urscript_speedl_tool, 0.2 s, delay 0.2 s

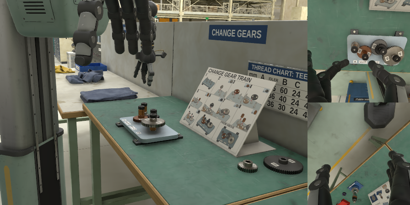R -54 28 403, 0 100 0, 31 0 95, 126, tips 0 -75 145, 23 74 147, 0 74 147, -23 74 147. L -27 242 1336, 0 100 0, 37 0 -93, 43, tips 0 31 145, 23 -100 131, 0 -29 146, -23 -100 132. Base. Camera 450, 0 25 97, 100 -2 0

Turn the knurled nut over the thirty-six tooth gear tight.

speedl(in_tool([0.000, 0.000, 0.000, 0.00, 0.00, 0.00]), a=5) # right
rq_move(0) # right
set_thumb([0.000, 0.000, 0.000]) # right
set_index([0.000, 0.000, 0.000]) # right
set_middle([0.000, 0.000, 0.000]) # right
set_ring([0.000, 0.000, 0.000]) # right
speedl(in_tool([0.005, 0.001, -0.001, 0.00, 0.00, 0.00]), a=5) # left
rq_move(167) # left
set_thumb([0.000, 0.000, 0.000]) # left
set_index([0.000, 0.000, 0.000]) # left
set_middle([0.000, 0.000, 0.000]) # left
set_ring([0.000, 0.000, 0.000]) # left
set_base([0.000, 0.000, 0.00])
